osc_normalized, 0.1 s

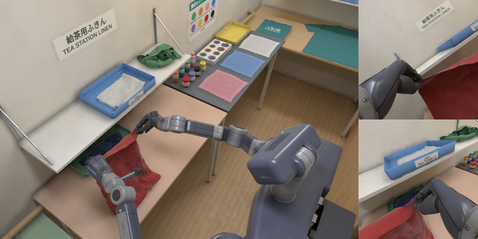R 706 -136 303, 54 54 -64, 70 -71 0, 0, tips 14 38 125, 22 51 126, 4 52 126, -13 47 122, -28 49 109. L 706 126 338, 71 -17 -69, -67 14 -73, 0, tips 15 -40 125, 22 -52 126, 2 -48 126, -12 -47 121, -28 -49 109. Base. Camera 58 483 1279, 39 -58 -72, -83 -56 0

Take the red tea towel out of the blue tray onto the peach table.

[0.006, -0.002, -0.012, 0.000, 0.000, 0.000, 1.00, 0.000, 0.000, 0.000, 0.000, 0.000, 0.000, 0.000, 0.000, 0.000, 0.000, 0.000, 0.000, 0.000, 0.000, 0.000, 0.004, 0.000, -0.009, 0.000, 0.000, 0.000, 1.00, 0.000, 0.000, 0.000, 0.000, 0.000, 0.000, 0.000, 0.000, 0.000, 0.000, 0.000, 0.000, 0.000, 0.000, 0.000, 0.000, 0.000, 0.000]
